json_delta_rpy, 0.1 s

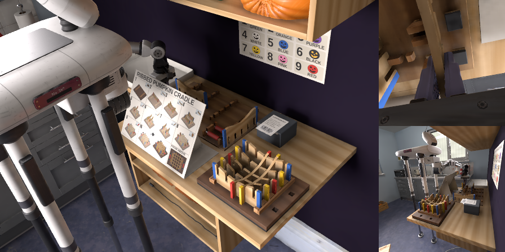R 587 127 92, 0 0 -100, -100 6 0, 8. Base. Camera -325 -1027 1034, 52 59 -62, 68 -72 -11

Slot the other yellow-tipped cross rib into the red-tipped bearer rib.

{"arm": {"position": {"x": 0.0, "y": -0.1, "z": 18.1}, "grip": 0.00}}
